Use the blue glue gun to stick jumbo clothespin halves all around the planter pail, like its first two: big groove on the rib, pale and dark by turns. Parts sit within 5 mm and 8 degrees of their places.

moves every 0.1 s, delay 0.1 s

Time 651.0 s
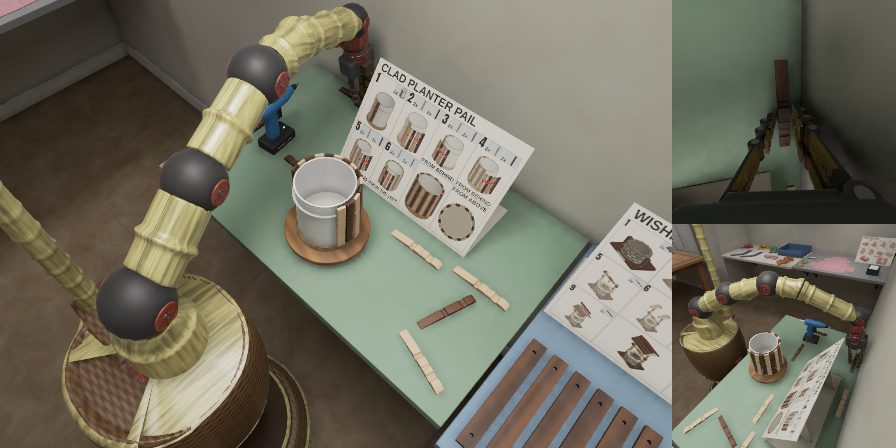C556 R519745528513598513568481571027e464646428

hold
hold
hold
hold
hold
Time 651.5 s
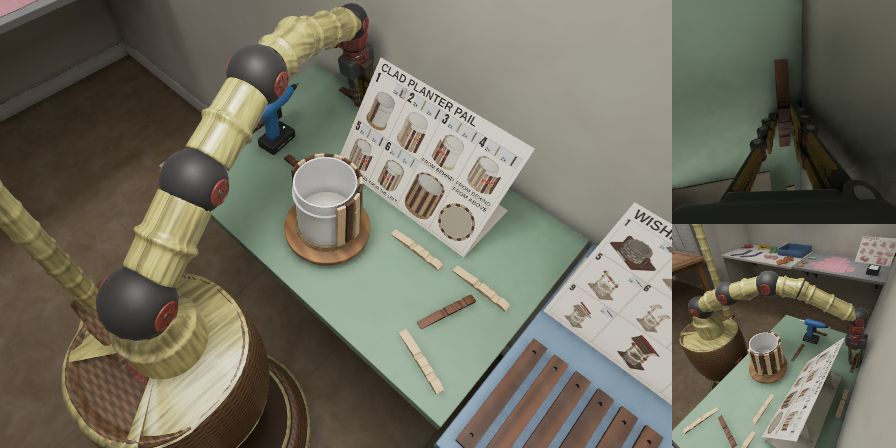C556 R519745528514598513568481571020e464646428

hold
hold
hold
hold
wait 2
R500499499
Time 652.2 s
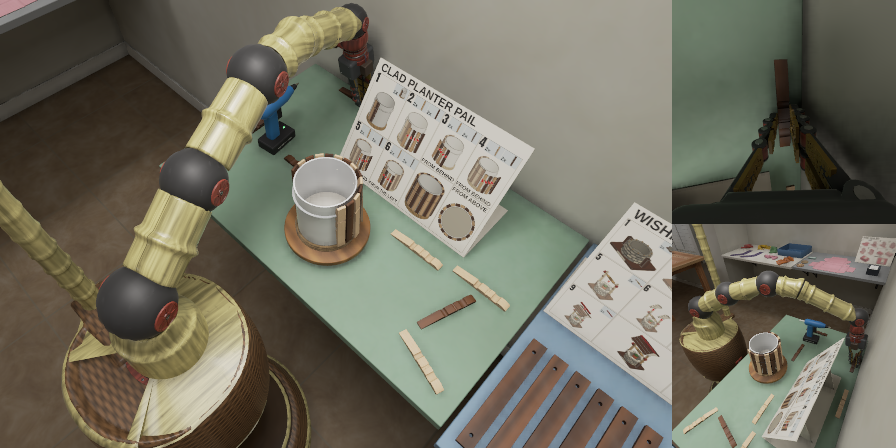C556 R519745528514598513568481571019e464646428

hold
hold
R499493497
R497484495501499500500
R492470491501497500500
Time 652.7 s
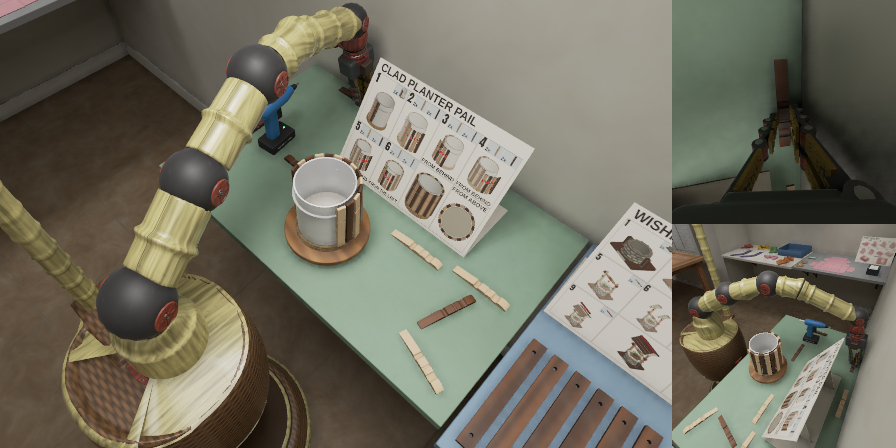C556 R519744528514598513568481571019e464646428

R486460486500493501500
R478454481499489501500
R473455477498485501500
R470455475498483501500
R469454475498482502500
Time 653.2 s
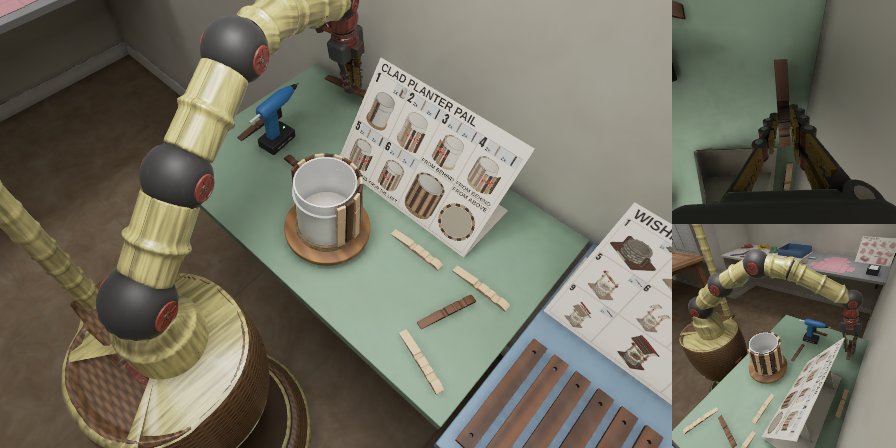C556 R509724519511598516554481582019e458626419

R469454474498482502500
R469454474497481501500
R469454474497481501500
R469455475498481501500
R469459475498481501500
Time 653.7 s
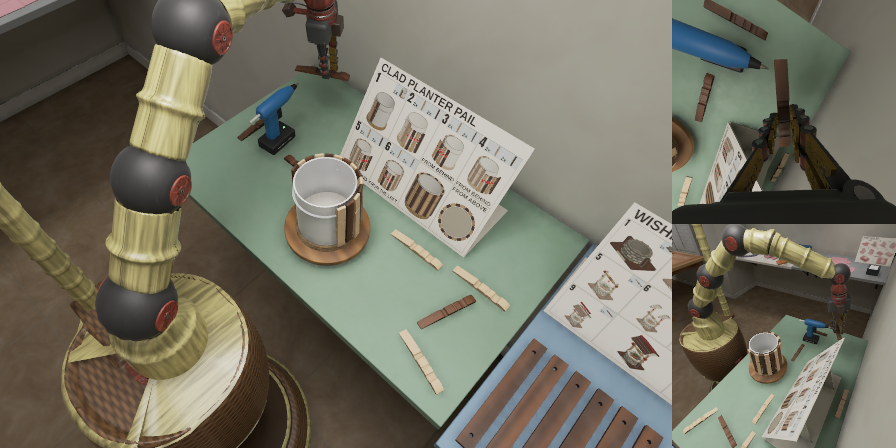C556 R493701507505599516524483596019e448606404

R469465475497480501500
R469476476497477501500
R469487478497474501500
R469494478497472501500
R468497478497471501500
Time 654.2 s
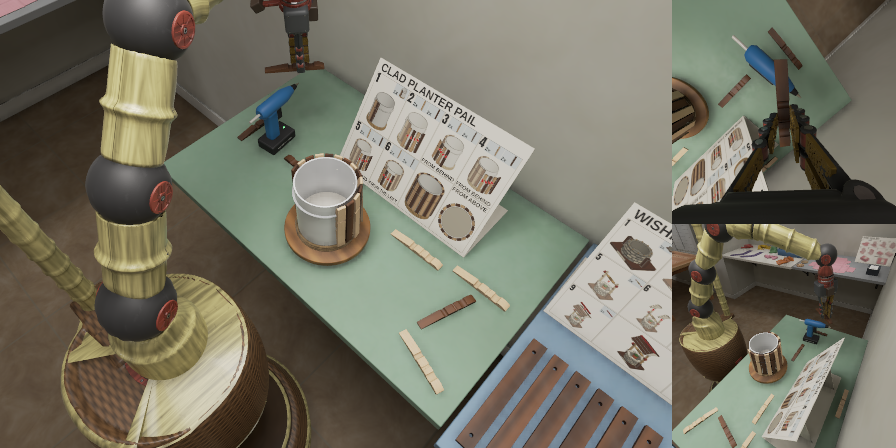C556 R477688495499599513484487598019e440594392

R468498478497470500500
R469498478498471499500
R469498478498471499500
R469499478498471500500
R469499478498471500500
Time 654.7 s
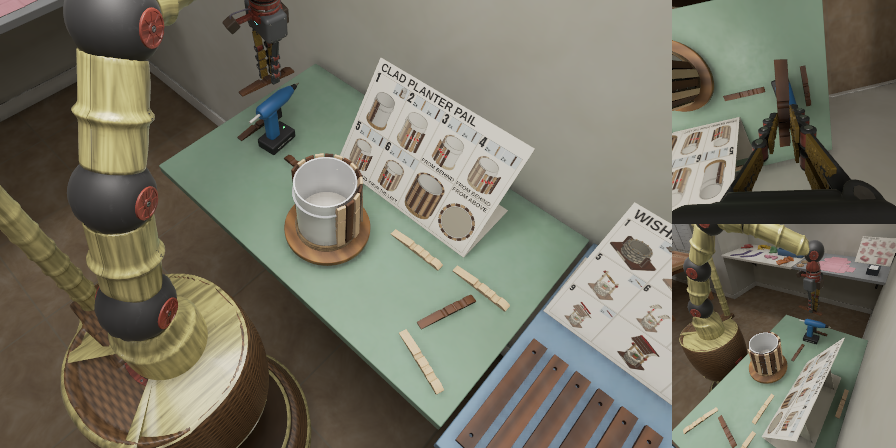C556 R461688484495600508436491577019e433589384

R470498479498471499500
R470498478498471498500
R470500479498472499500
R473509481499473499500
R477520486499473499500
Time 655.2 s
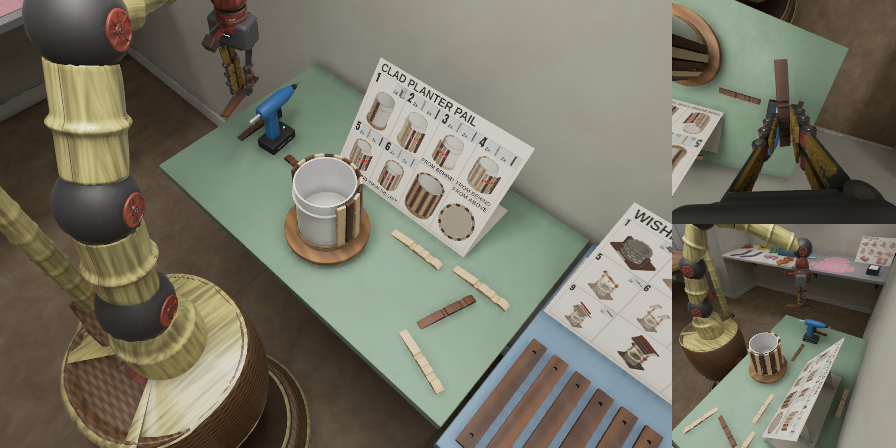C556 R446689475495600503408495539019e426585376

R482536491499475499500
R486548494499476499500
R489554496500476499500
R489555496501476499500
R489555496501477498500
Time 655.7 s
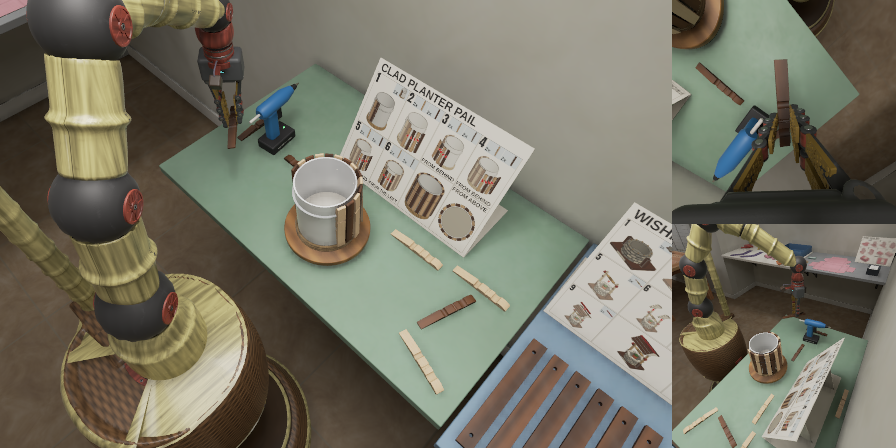C556 R436712471498600499401497490019e424587381

R489554496501477498500
R490550498502480499500
R493546497502485500500
R497536498501492500500
R499525498501497500500
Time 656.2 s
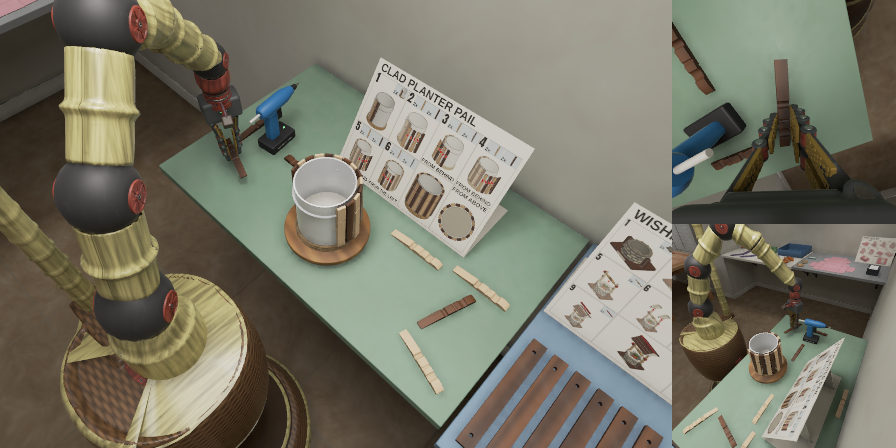C556 R431740469500600499410500456019e423596394

R499513499
R500506498501500500513
R500501499
hold
hold
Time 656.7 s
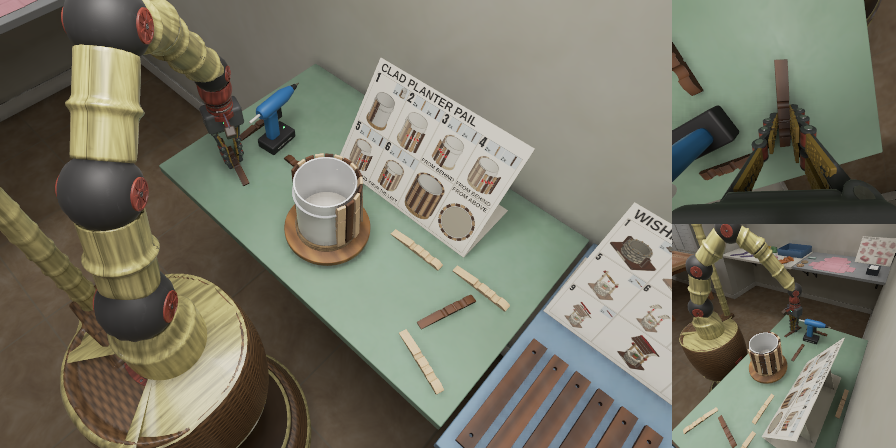C556 R431745470500600500411500455019e423599398

hold
hold
hold
hold
R500492499
R500486499500500500508
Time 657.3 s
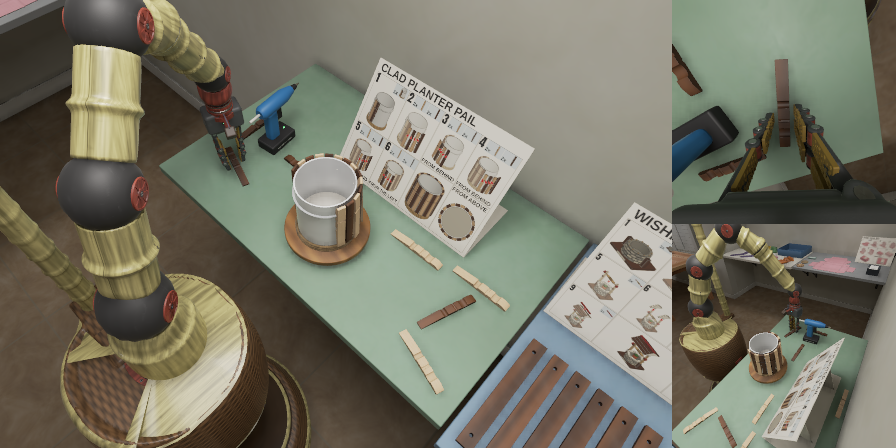C556 R431746470500600500411500455032e423599398

R498479503
R496478507
R491484518
R487494524
R487500524
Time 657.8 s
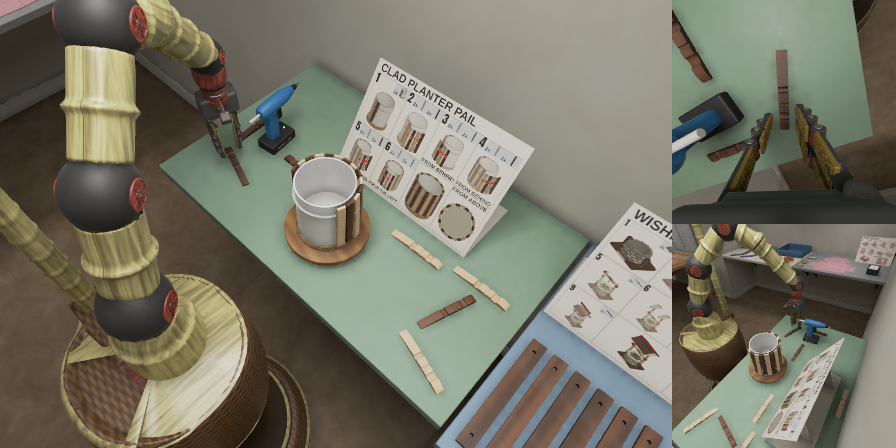C556 R429737475500600500411500455040e422597396

R491501518
R496500507
R499498500
hold
R500498499
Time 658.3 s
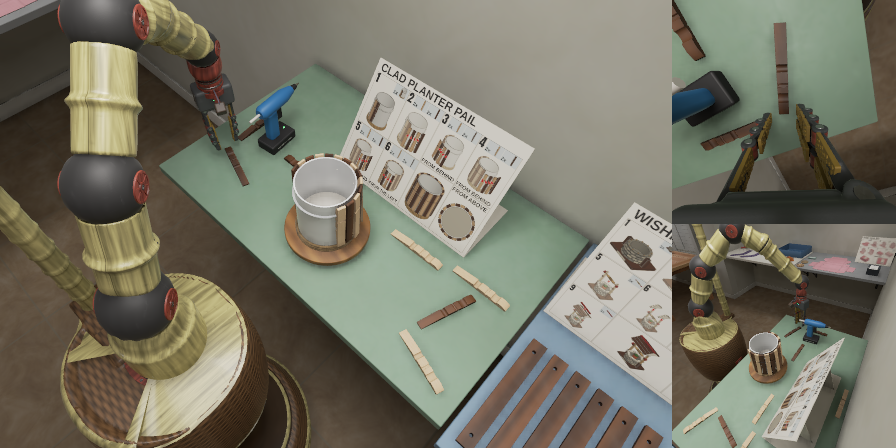C556 R425738481500600500411500455040e420600401

hold
hold
R500499499
R500499500
hold
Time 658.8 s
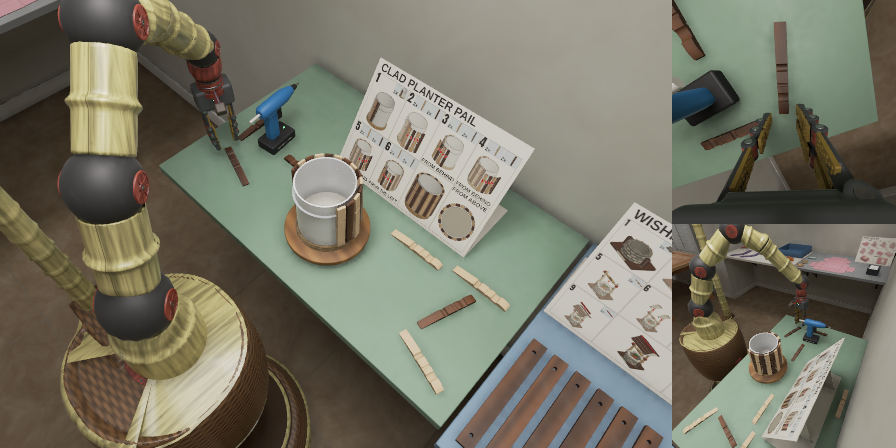C556 R425738482500600500411500455040e420601401

hold
hold
R501502499500500500490
R501507499
R501513499
R500514499
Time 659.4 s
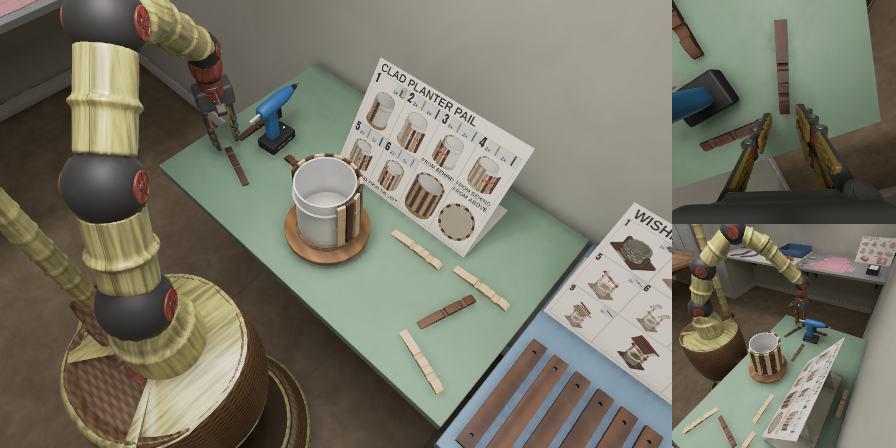C556 R426740482500600500411500455040e421602403

R500511499
R500506499
R500502499
hold
hold
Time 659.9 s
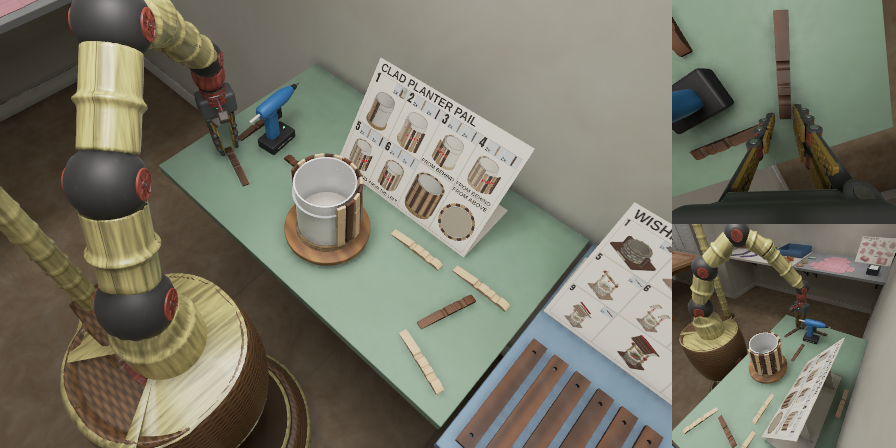C556 R426746482500600500411500455030e421604406

R500498498500499500488
hold
hold
hold
hold
hold
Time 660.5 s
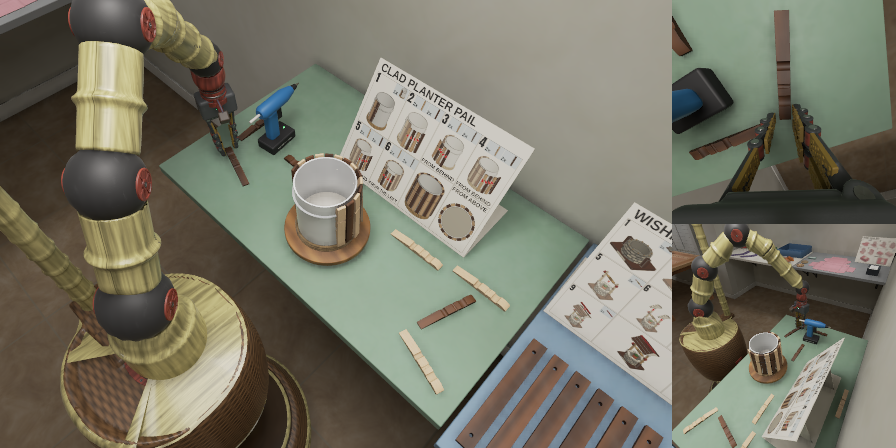C556 R426746482500600500411500454024e421604406

hold
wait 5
R500492499
R501484499501501500500
R504472504505501502500
R509463510509500505500
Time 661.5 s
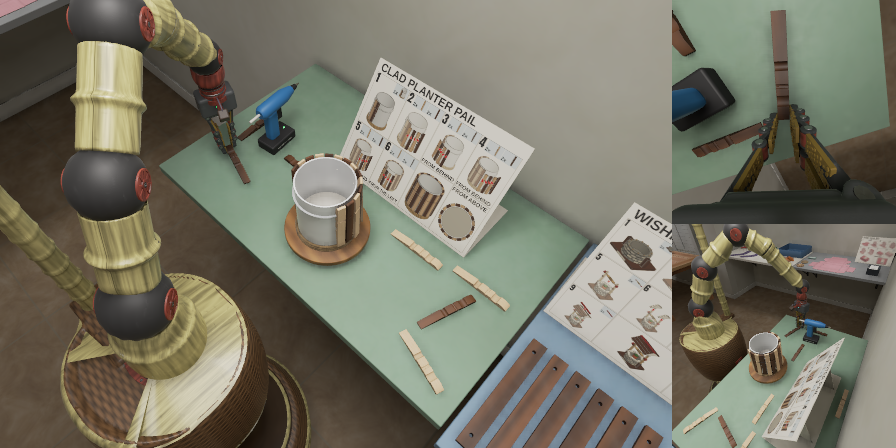C556 R426743482500600500411500455019e421603404

R516456519516499509500
R520455524522500512500
R514457519525500513500e516481470
R506458511526500513500e510484466
R495461498525500512500
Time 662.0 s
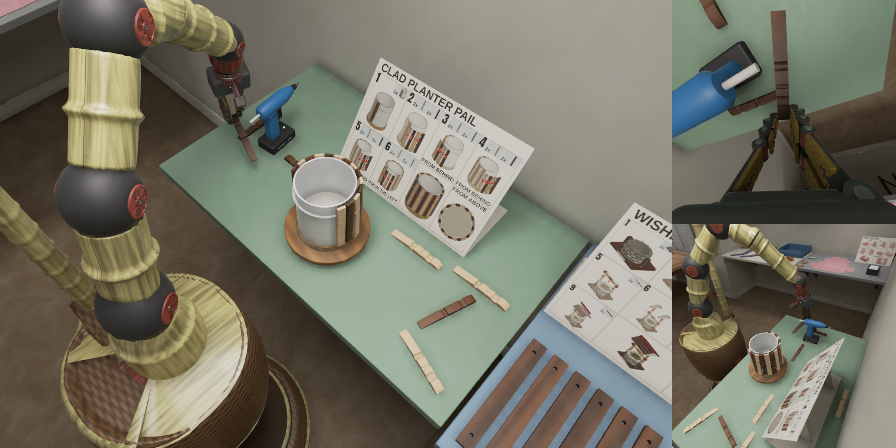C556 R433723491484594530411499455019e427593389

R486466487522500511500
R481468482521500511500
R482478483521500511500
R487489486522500512500
R491496489522500512500
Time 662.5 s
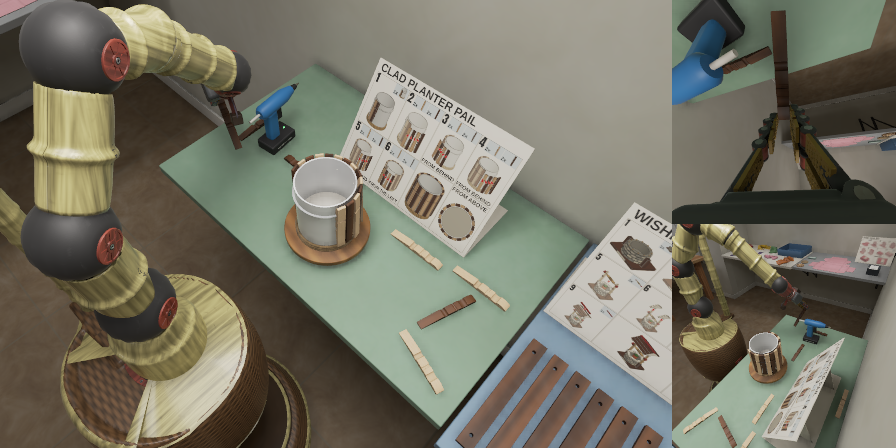C556 R426706487468570564411500455019e426589367

R494505491526500514500
R497515493532499517500
R502519495530500515500
R504514496523501511500
R501506497513501506500
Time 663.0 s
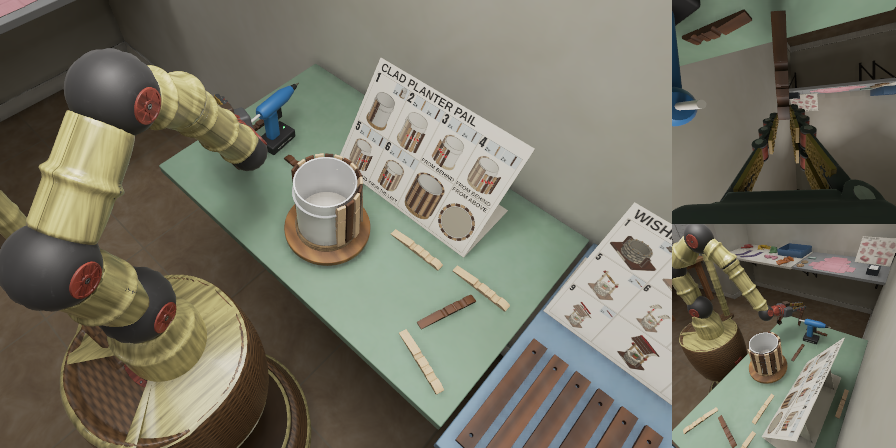C556 R424711483456523587411500455019e432607371

Re502516505
R498499497502500501500
hold
hold
hold
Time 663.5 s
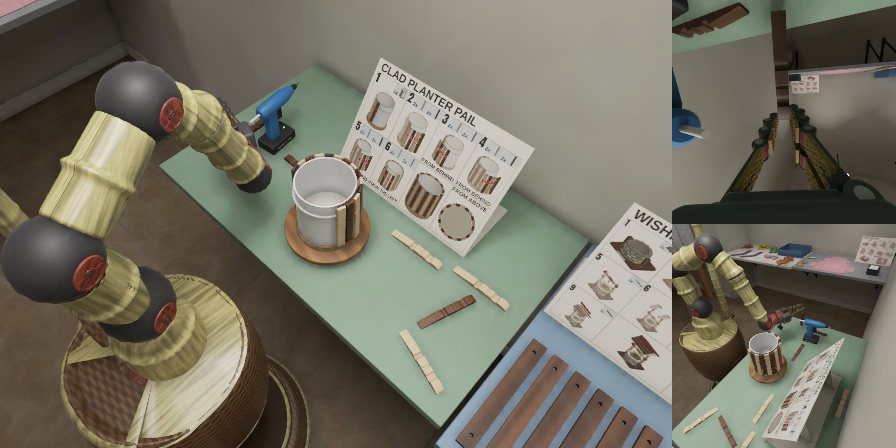C556 R424713482456510589411500455019e434614375

hold
R500502497
R501506495
R504509492499500500500
R506508488498500499500
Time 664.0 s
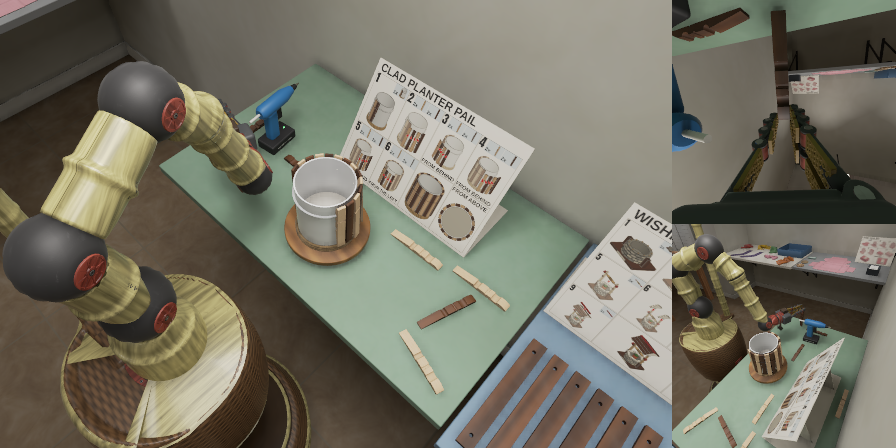C556 R425714482456510589411500455019e435615376

R508506482496500498500
R510508476493500497500
R513511472490500495500
R514511472487500493500
R513514472484500492500
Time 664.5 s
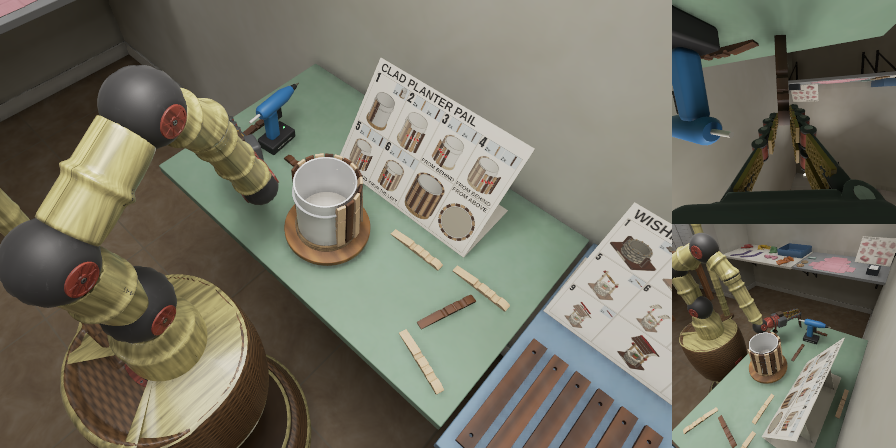C556 R429718474456517588411500455019e436612371

R512517474483500491500
R510518479482499491500
R507518483482499491500
R506517487483500491500
R505515489483500491500
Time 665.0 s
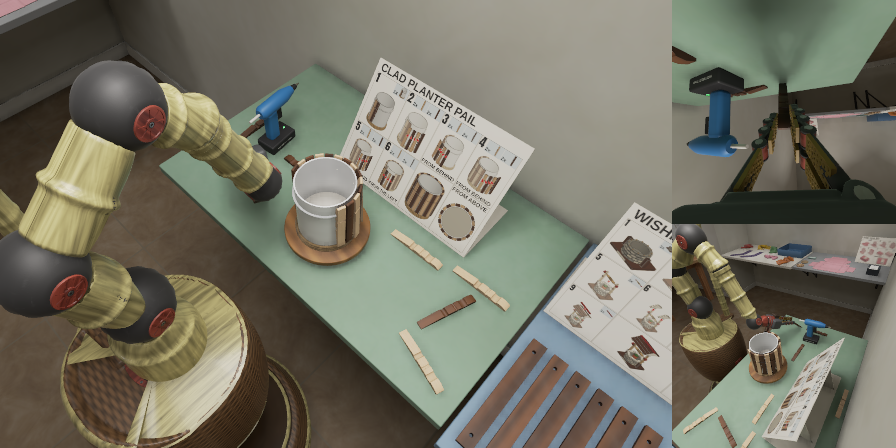C556 R435727461461549577411500455019e434603363

R504514490483500492500
R503514492483500492500
R503514494483500491500
R502513496483500491500
R501511497484500491500
